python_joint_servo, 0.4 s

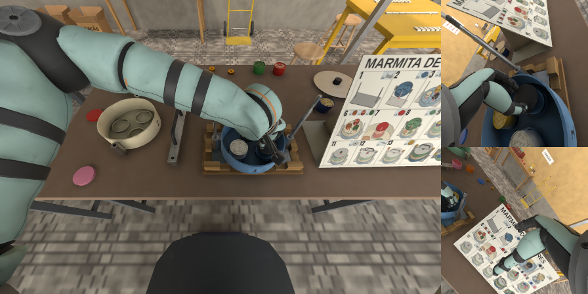R joints 70 140 -34 111 155 -78 23, 400 -411 337, -1 0 -100, 99 17 -1, 81, tips 13 -10 103, 18 89 104, 3 90 105. L joints 118 29 -90 107 79 -62 85, 449 -139 78, 2 -1 -100, -64 77 -1, 34, tips 13 -16 104, 18 -63 105, 3 -62 105. Torso joints 129. Base. Head 0 43. Camera 220 -2 437, 51 0 -86, 0 -100 0
right.servo_j([1.230, 2.441, -0.596, 1.940, 2.713, -1.365, 0.398])
right.gripper.move(0.081)
right.move_thumb(0.013, -0.010, 0.103)
right.move_index(0.018, 0.089, 0.104)
right.move_middle(0.003, 0.090, 0.105)
left.servo_j([2.061, 0.505, -1.564, 1.875, 1.382, -1.089, 1.484])
left.gripper.move(0.034)
left.move_thumb(0.013, -0.016, 0.104)
left.move_index(0.018, -0.063, 0.105)
left.move_middle(0.003, -0.062, 0.105)
torso.move(0.129)
base.move(0.000, 0.000, 0.000)
head.move(0.000, 0.750)

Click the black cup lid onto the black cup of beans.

right.servo_j([1.229, 2.440, -0.596, 1.939, 2.712, -1.365, 0.398])
left.servo_j([2.050, 0.500, -1.570, 1.887, 1.358, -1.094, 1.506])
left.move_middle(0.003, -0.063, 0.105)
